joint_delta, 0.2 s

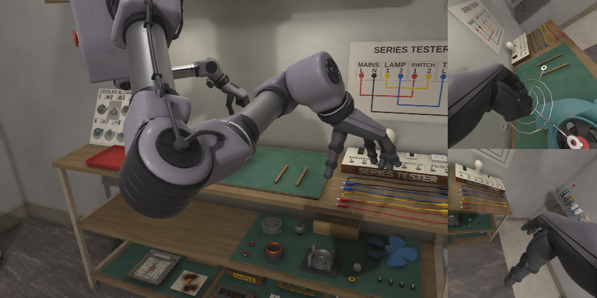R joints -24 56 140 26 -69 42, 380 -360 334, 0 0 -100, 100 0 0, 96, tips 15 -12 123, 26 105 124, 5 106 125, -16 106 122, -40 102 103. L joints -10 47 107 56 -57 -19, 437 426 219, 0 1 -100, -88 47 0, 23, tips 14 -26 124, 22 -65 126, 5 -65 125, -12 -42 56, -28 -40 51. Torso joints 650. Base. Camera -62 -904 667, 28 88 -38, 94 -33 -8

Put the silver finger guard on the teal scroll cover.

R500498500498499499500t500500500i500500500m500500500r500500500l500500500 L366622543598628474485t501489498i500505499m500505499r500500500l500500500 B500500500
